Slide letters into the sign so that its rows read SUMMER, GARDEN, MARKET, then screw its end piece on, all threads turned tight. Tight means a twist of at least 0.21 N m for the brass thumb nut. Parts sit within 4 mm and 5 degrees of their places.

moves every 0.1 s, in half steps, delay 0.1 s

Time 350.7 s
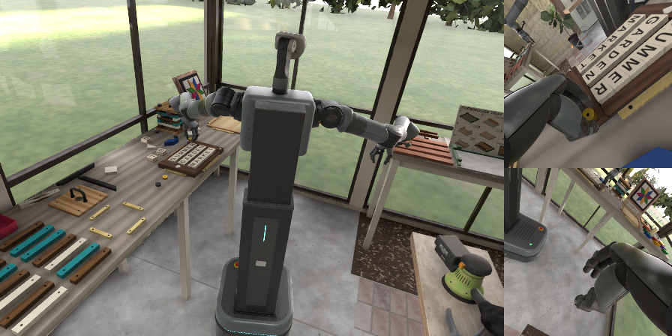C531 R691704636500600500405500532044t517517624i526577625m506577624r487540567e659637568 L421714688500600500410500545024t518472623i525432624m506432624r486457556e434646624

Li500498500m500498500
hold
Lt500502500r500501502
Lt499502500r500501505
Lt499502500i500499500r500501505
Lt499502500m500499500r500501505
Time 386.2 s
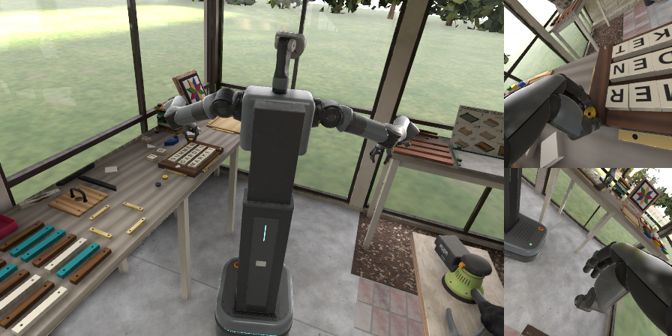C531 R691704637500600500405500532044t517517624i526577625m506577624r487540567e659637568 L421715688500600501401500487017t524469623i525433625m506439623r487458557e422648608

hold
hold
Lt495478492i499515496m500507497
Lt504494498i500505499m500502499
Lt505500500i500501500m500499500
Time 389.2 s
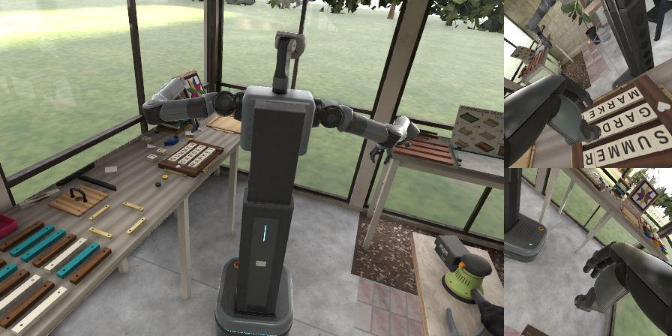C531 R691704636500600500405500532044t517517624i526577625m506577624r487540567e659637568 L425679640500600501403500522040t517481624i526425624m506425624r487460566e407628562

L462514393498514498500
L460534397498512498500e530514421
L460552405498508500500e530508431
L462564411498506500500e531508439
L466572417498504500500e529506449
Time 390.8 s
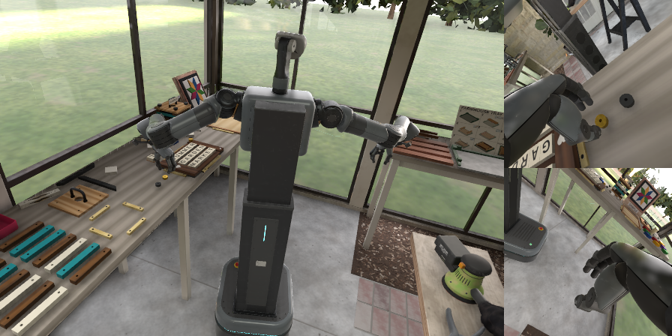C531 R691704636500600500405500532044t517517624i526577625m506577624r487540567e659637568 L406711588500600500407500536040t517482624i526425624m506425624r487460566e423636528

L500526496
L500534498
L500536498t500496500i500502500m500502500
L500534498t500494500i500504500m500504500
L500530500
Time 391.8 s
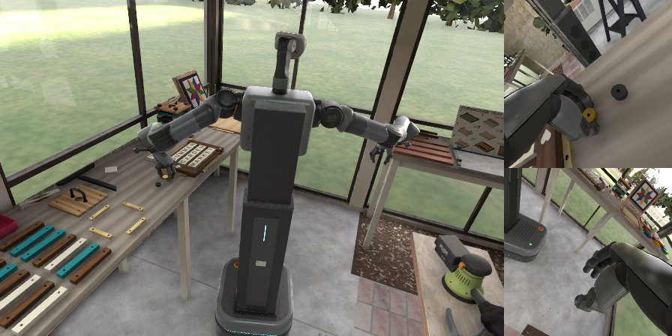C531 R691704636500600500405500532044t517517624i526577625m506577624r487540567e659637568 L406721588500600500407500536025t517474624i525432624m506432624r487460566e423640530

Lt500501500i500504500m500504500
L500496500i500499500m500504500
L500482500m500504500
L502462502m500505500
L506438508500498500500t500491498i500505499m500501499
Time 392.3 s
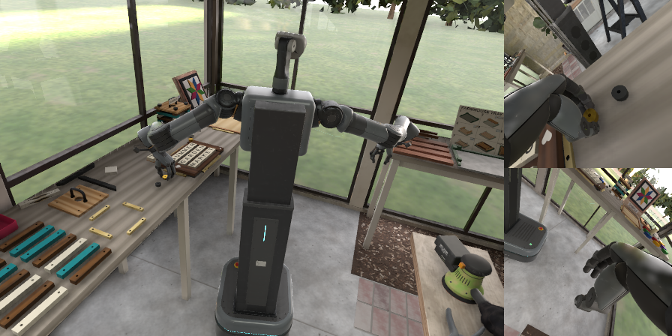C531 R691704637500600500405500532044t517517624i526577625m506577624r487540567e659637568 L406719588500600500407500536023t517475624i525433625m506437624r487460566e423639529

L514428518500494500500t501484496i499509498m500504498r500500497
L535442545500486500500t502479494i499511497m500506497
L554466571500480500500t500501501i500501501m500503501r500500501e490506518
L562486587500476500500t499505503i500499502m500501502e485516532
L564498589500476498500t499507504i500499502m500501502e485524538
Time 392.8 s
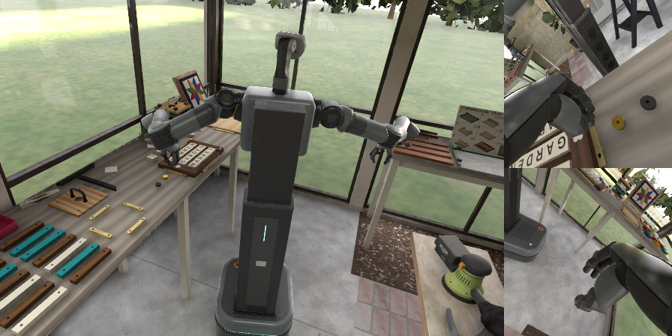C531 R691704636500600500405500532044t517517624i526577625m506577624r487540567e659637568 L414705599499600500403499525003t518461621i525440624m506443623r487460565e421638531

L566502589500476498500t499500501i500504500m500504500
L566500589500474500500t500496500i500505500m500505500
L566500589502474500500t500495500i500505500m500505500
L566500587502476500500t500496500i500505500
L566500589502476500500t500496500i500505500
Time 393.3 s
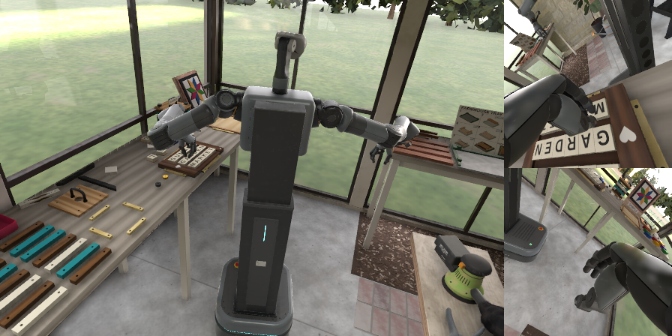C531 R691704636500600500405500532044t517517624i526577625m506577624r487540567e659637568 L432705623500600499400500503000t517462623i524444625m506448624r487460567e418645543

L566502589502474500500t500497499i500502499m500502499
L564502589502474500500t501490497i500505498m500505498r500500498
L564502589502474500500t502483493i499509496m500508496r500500497
L564502589502476500500t501490496i500505498m500505498
L566504589502476500500t500499500i500501500m500501500r500500497
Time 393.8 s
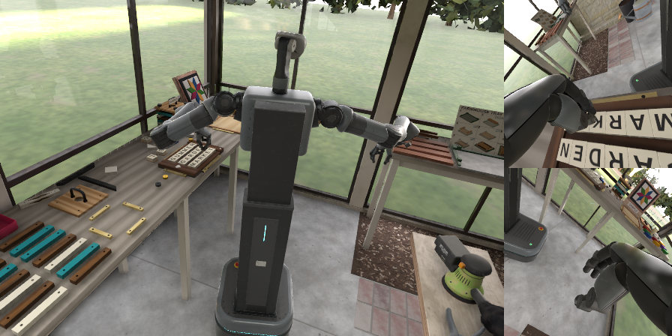C531 R691704636500600500405500532044t517517624i526577625m506577624r487540567e659637568 L450705646500600499402500480000t517457623i524448624m506451624r487460565e416652560

L566504589502474500500m500499500r500500497
L564504587502476500500r500500497
L552504571502480500500i500502499m500500499r500499498
L539502553504484500500m500501500
L519502528
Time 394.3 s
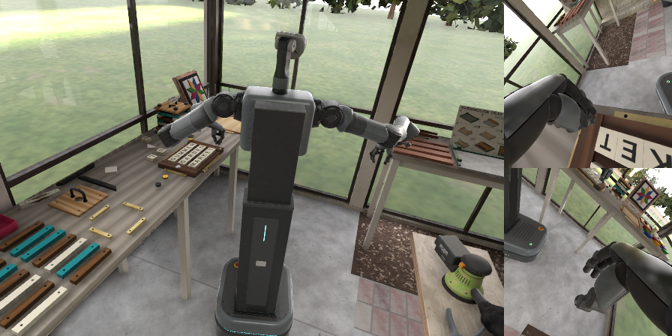C531 R691704637500600500405500532044t517517624i526577625m506577624r487540567e659637568 L466706667500600499408499461000t517459623i524447625m506450624r487459561e420659576

hold
hold
hold
hold
Lr500500501
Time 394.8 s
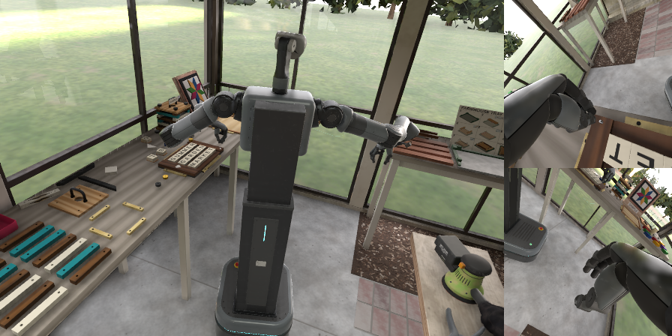C531 R691704636500600500405500532044t517517624i526577625m506577624r487540567e659637568 L467706669500600500409500459000t517459623i524447624m506450624r487459561e420659577

L494500490500502500500t500500499i500499500m500499500
L481498474500508500500t500509501i501491501m500489501r500501503
L463498451500514500500t500519501i502479502m500479501r500501505
L448498431498518500500t500521501i501486500m500483500r500501505
L438498419498522500500i501487499m500485499
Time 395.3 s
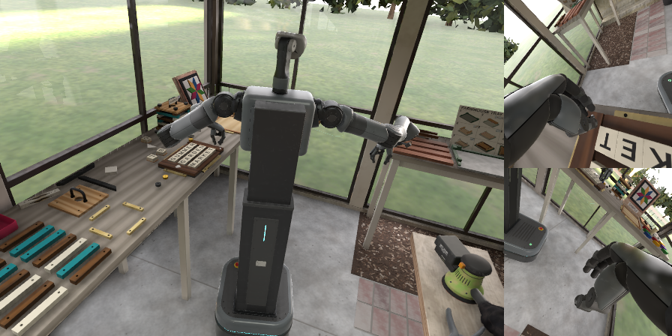C531 R691704637500600500405500532044t517517624i526577625m506577624r487540567e659637568 L460706660500600500406500467025t517474624i525431626m506433625r487460565e417656569

L436498417500524500500t500508499
L436498417500524500500
L438498417498524500500i500498500
L436498415498526500500
L436498415498526500500
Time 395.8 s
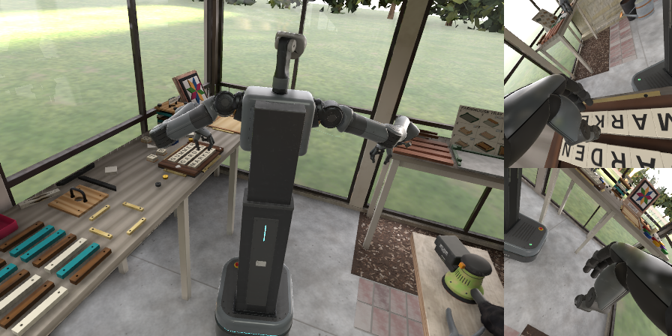C531 R691704637500600500405500532044t517517624i526577625m506577624r487540567e659637568 L445705640500600501401500486039t517481623i526425625m506425624r487460567e416649554

L436500415498524500500
L436504417498524500500
L436508417498524500500
L436510417498524500500
L436512415498524500500
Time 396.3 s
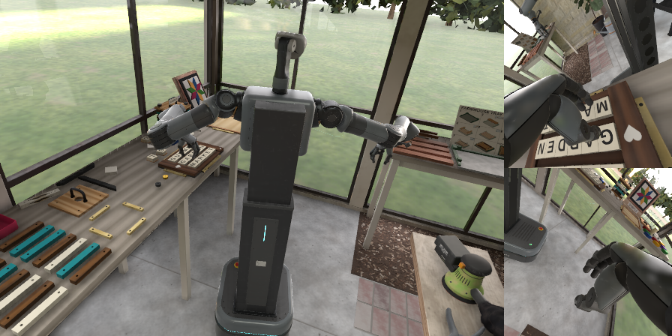C531 R691704636500600500405500532044t517517624i526577625m506577624r487540567e659637568 L426706616500600501401500511040t517481623i526425625m506425624r487460567e419642538

L436512415498524500500
L436514417498524500500
L436516417498524500500
L444516425498522500500
L455512443498516502500
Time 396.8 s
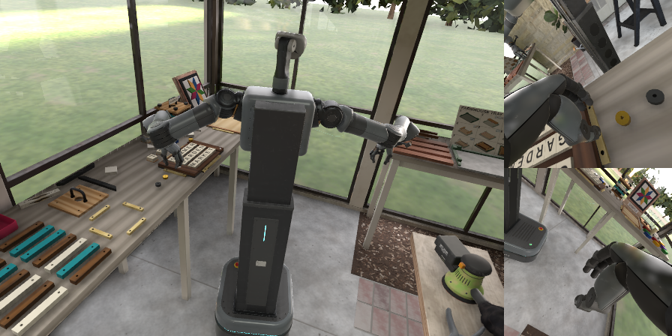C531 R691704636500600500405500532044t517517624i526577625m506577624r487540567e659637568 L409710594501600501405501532040t517481623i526425625m506425624r487460567e422636530

L473508465498510502500
L488502484
hold
L500500502500500500500
hold
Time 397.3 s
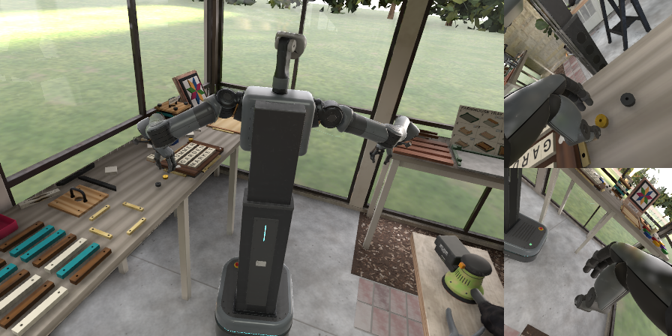C531 R691704636500600500405500532044t517517624i526577625m506577624r487540567e659637568 L406711589500600500407500536040t517481623i526425625m506425624r487460567e422635529

L500508498
L502520496
L502530496
L502536496
L500536498t500495500i500505500m500504500e498506508
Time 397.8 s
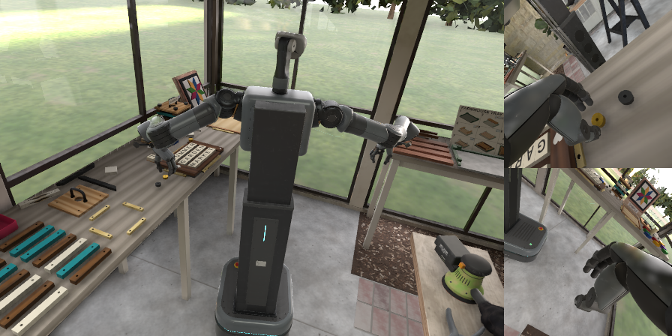C531 R691704636500600500405500532044t517517624i526577625m506577624r487540567e659637568 L406715589500600500407500536040t517481623i526425625m506425624r487460567e422637529

L500534500
L500524500t500495500m500504500
Lt500496500i500505500m500504500
Lt500497500m500504500
Lt500497500i500505500m500504500
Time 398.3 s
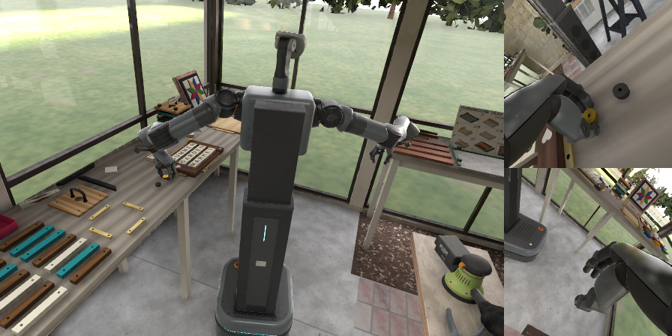C531 R691704636500600500405500532044t517517624i526577625m506577624r487540567e659637568 L406721589500600500407500536027t517476623i525433625m506431624r487460567e422639531

Lt500496500i500505500m500504500
Lt500496500i500505500m500504500
Lt500501500i500499500m500504500
Li500499500m500504501
Lm500504501
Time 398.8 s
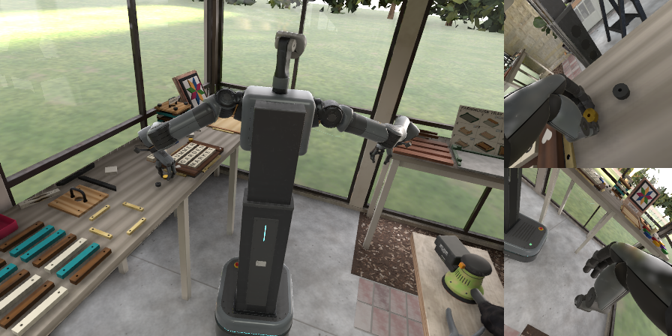C531 R691704636500600500405500532044t517517624i526577625m506577624r487540567e659637568 L406721589500600500407500536023t517476624i525434625m506437625r487460567e422639531

L500496500t501495499i500503499m500501499
L498492500t501487497i499507498m500503497r500500498
L500488500t501484496i499508498m500504497r500500497
L500484500t501484496i499508498m500506497
L500484500t501484496i499509498r500500497
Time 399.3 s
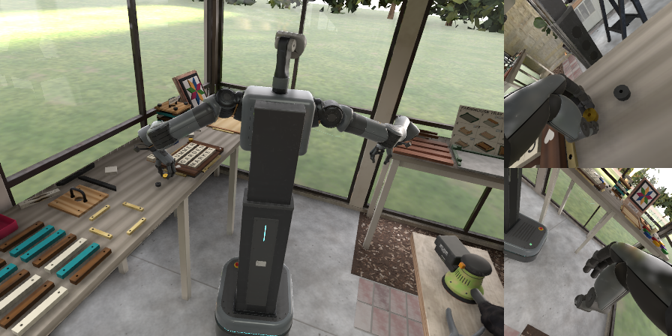C531 R691704636500600500405500532044t517517624i526577625m506577624r487540567e659637568 L406719589500600500407500536020t516473623i525435625m506438624r487460564e422638530

Lr500500497
hold
Lt502482495i499510497m500508497r500500497
Lt503480494i499511496m500509496
L500504500t503479493i499512496r500500497
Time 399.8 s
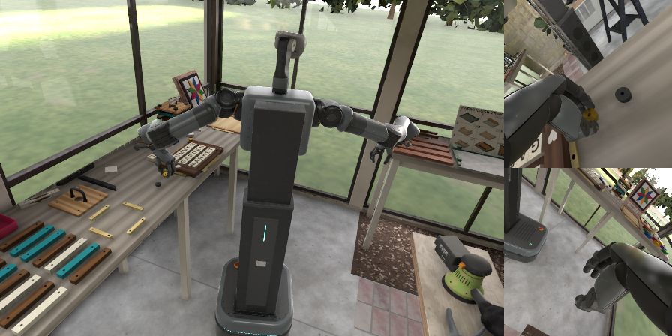C531 R691704636500600500405500532044t517517624i526577625m506577624r487540567e659637568 L406718589500600500407500536019t516472623i525436625m506438624r487460560e422637530

L500512500t503480494r500499498
L500516500i499511497m500508497r500499498
L500514500
L500508500t501490498i500505499m500504499
Lt499500500i500501500m500501500r500501501
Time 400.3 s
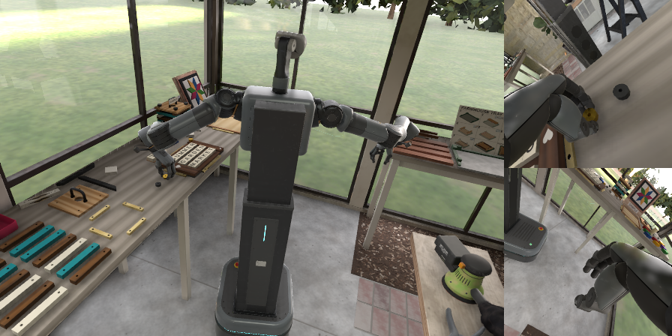C531 R691704636500600500405500532044t517517624i526577625m506577624r487540567e659637568 L406721589500600500407500536019t516472623i525436625m506438624r487459558e422638531

Lt500501500i500499500m500499500
Lt500501500i500498500m500498500
Lt500501499m500498499
Lt500502500i500497500m500497500
Lm500498500
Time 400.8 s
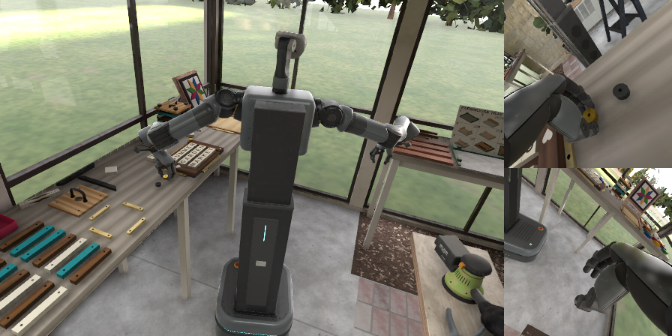C531 R691704636500600500405500532044t517517624i526577625m506577624r487540567e659637568 L406721589500600500407500536025t516475623i525433625m506435624r487460559e422639531

Lm500497500r500500501
L500502500t501495500i499506499m500504500r500500508
hold
Lt501494500
Lt501499500i500501500m500499500
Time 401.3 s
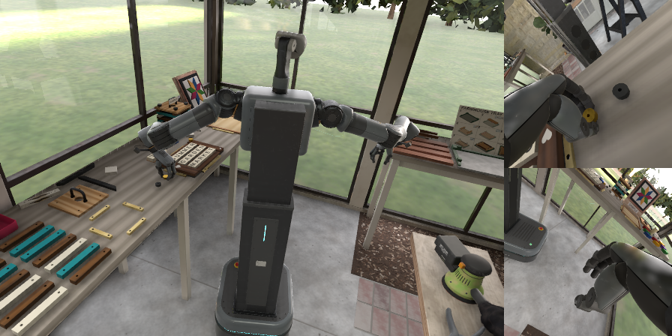C531 R691704636500600500405500532044t517517624i526577625m506577624r487540567e659637568 L406721589500600500407500536021t516474624i525435625m506436624r487460566e422639531

Lt501492498i500503499m500502499r500500499
Lt502485496i499507498m500506498r500500497
Lt502480494i499510497m500509497
Lr500500497
Li499511497m500509497r500500497
hold
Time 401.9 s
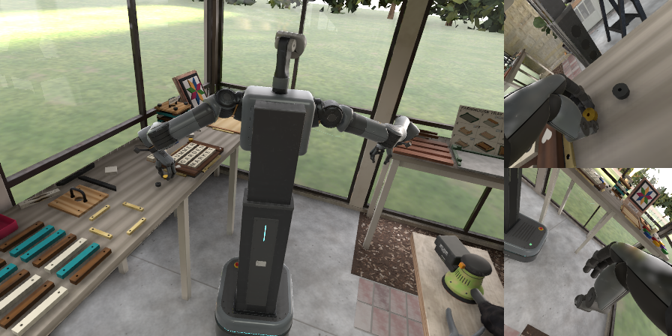C531 R691704636500600500405500532044t517517624i526577625m506577624r487540567e659637568 L406721589500600500407500536019t517472623i525435625m506437624r487460563e422639531

Lr500500497
hold
Lr500499497
hold
hold
L500482500m500508496r500499499
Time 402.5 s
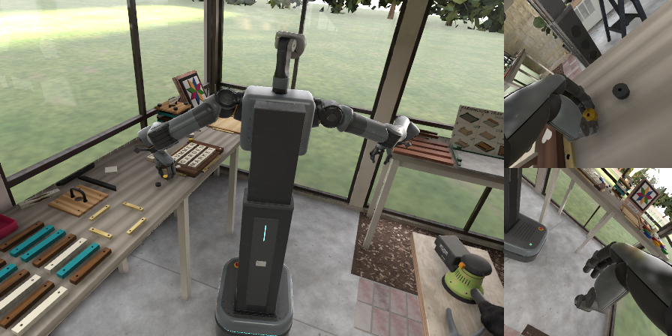C531 R691704636500600500405500532044t517517624i526577625m506577624r487540567e659637568 L406721589500600500407500536019t517472623i525436625m506437624r487459558e422639531

L502460500
L506438506500498500500
L516428518500494500500r500499499
L533442545500488500500
L552466571500480500500
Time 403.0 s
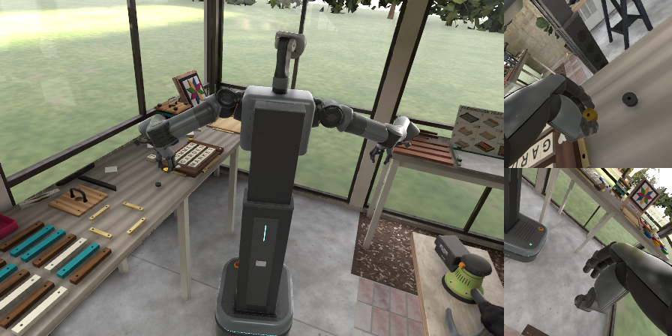C531 R691704636500600500405500532044t517517624i526577625m506577624r487540567e659637568 L408708591500600500406500533019t517472623i525436625m506437624r486458557e422635529

L562486587500476500500e485518530
L564496589500476500500e483520536
L564500587500476500500e485524540
L566500587502474500500e487524542
L566500587502474500500
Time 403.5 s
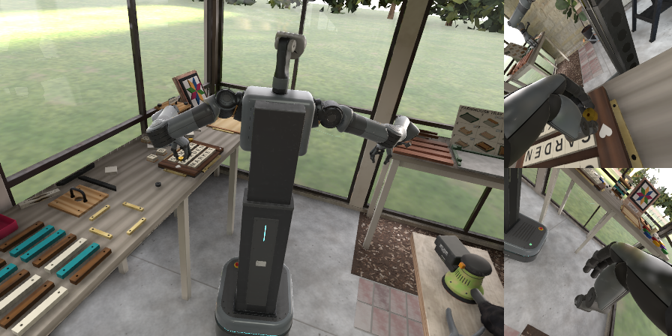C531 R691704637500600500405500532044t517517624i526577625m506577624r487540567e659637568 L425705614499600499401500512019t516472623i525436625m506437624r486457557e418641538

L566500587502474498500
L564500589502474498500
L564500589502476500500
L566502587502476500500
L566502587502474500500
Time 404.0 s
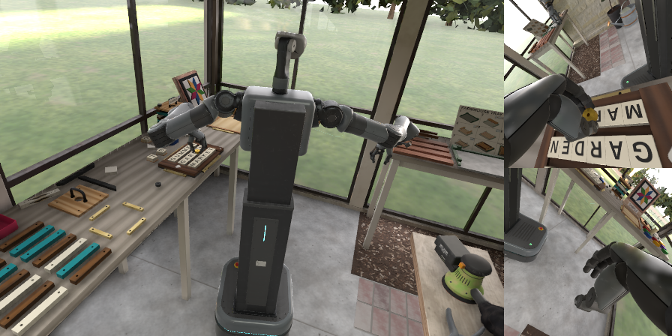C531 R691704637500600500405500532044t517517624i526577625m506577624r487540567e659637568 L443705637500600499401500489019t516472623i525436625m506437624r486457557e415647553

L564502589502474500500
L564504589502476500500
L564504589502476500500
L564504585502476500500
L552502571502478500500
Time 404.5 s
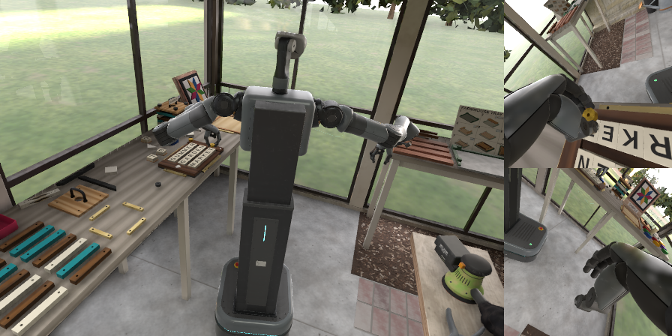C531 R691704637500600500405500532044t517517624i526577625m506577624r487540567e659637568 L461706660500600499406500467019t516472623i525436625m506437624r486457557e417655572

L539502551502484500500t501482495m500508497
L519502526
L506500508502498500500
L500500500
hold
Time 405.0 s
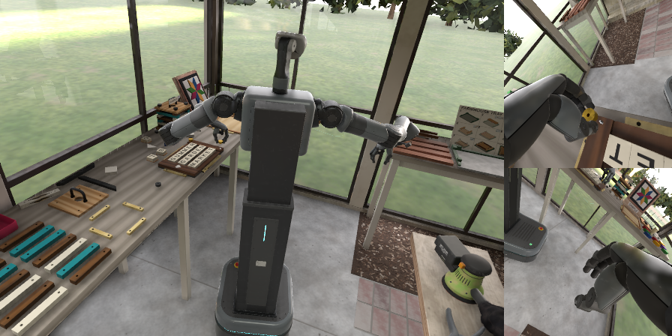C531 R691704636500600500405500532044t517517624i526577625m506577624r487540567e659637568 L468706669500600500409500458019t516472623i525436625m506437624r486457557e419657577

hold
hold
L500512500
L500526498
L500532498
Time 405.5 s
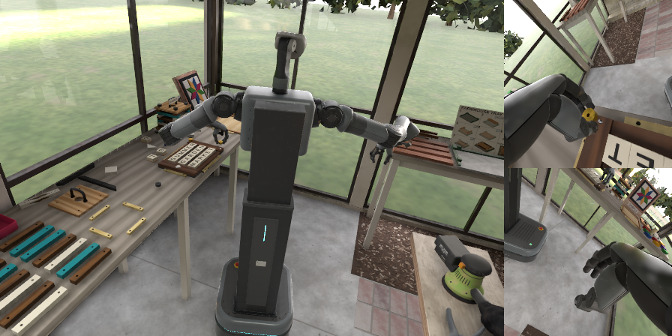C531 R691704637500600500405500532044t517517624i526577625m506577624r487540567e659637568 L468709669500600500409500458019t515472623i525436625m506437624r486457557e419658577

L500528498
L500520500
L500512500
L500508500
L500508500
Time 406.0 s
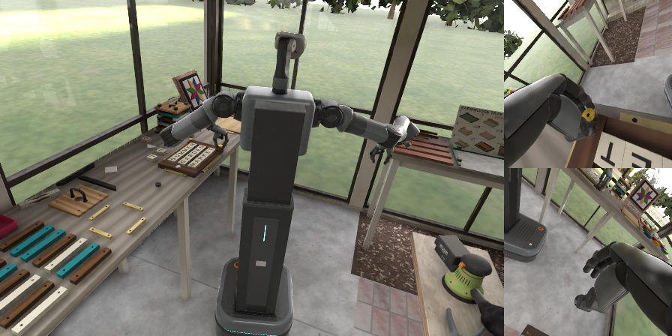C531 R691704637500600500405500532044t517517624i526577625m506577624r487540567e659637568 L468714669500600500409500458019t515472623i525436625m506437624r486457557e420660577

hold
hold
hold
L498502498500524500500
L498500498500552500500
L498502500498572500500t503483495i499509497m500507497
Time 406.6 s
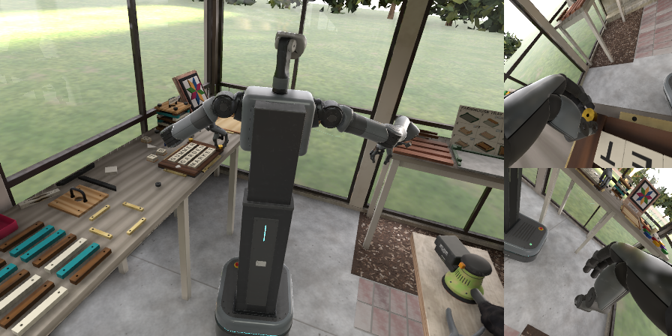C531 R691704636500600500405500532044t517517624i526577625m506577624r487540567e659637568 L468714669500600501405500469019t515472623i525436625m506437624r486457557e420659581

L498500500498584500500i499508497
L498500500500592500500t503484496
L496500500500592500500
L498500500498592500500
L498500500498590502500
